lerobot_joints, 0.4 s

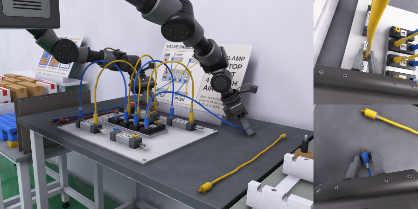R joints 68 19 -123 28 -42 -8 -15, 687 -468 10, 32 -40 -86, -78 -63 0, 30. L joints 40 -11 -16 44 -66 -44 -5, 557 -113 68, 2 -67 -74, -100 -2 0, 15. Torso joints 883. Camera -284 -935 345, 70 67 -23, 69 -72 1
{"right_j1.pos": 67.9, "right_j2.pos": 18.9, "right_j3.pos": -122.7, "right_j4.pos": 28.0, "right_j5.pos": -42.1, "right_j6.pos": -8.1, "right_j7.pos": -14.8, "right_grip.pos": 27, "left_j1.pos": 40.3, "left_j2.pos": -11.2, "left_j3.pos": -16.4, "left_j4.pos": 43.9, "left_j5.pos": -65.6, "left_j6.pos": -44.2, "left_j7.pos": -5.2, "left_grip.pos": 13, "t1.pos": 883.3}

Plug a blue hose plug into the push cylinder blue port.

{"right_j1.pos": 67.9, "right_j2.pos": 18.6, "right_j3.pos": -122.8, "right_j4.pos": 27.4, "right_j5.pos": -42.1, "right_j6.pos": -7.8, "right_j7.pos": -15.0, "right_grip.pos": 0, "left_j1.pos": 40.4, "left_j2.pos": -11.3, "left_j3.pos": -17.2, "left_j4.pos": 41.9, "left_j5.pos": -63.4, "left_j6.pos": -43.2, "left_j7.pos": -7.3, "left_grip.pos": 0, "t1.pos": 883.1}
